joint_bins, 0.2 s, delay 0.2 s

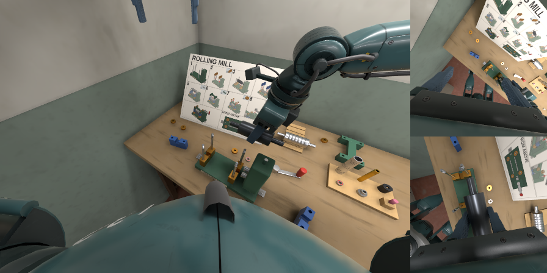R joints 127 43 -115 123 -70 66 12, 378 -116 196, 11 18 -98, 87 -49 1, 40. L joints 129 13 -100 51 -59 113 -139, 510 117 426, 0 1 -100, 0 -100 -1, 110. Torso joints 407. Base. Head 4 48. Camera 108 5 473, 67 5 -74, 7 -100 0

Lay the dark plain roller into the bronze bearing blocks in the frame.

122 114 127 124 121 121 139 67 128 128 128 128 128 128 128 255 128 128 128 128 128 128
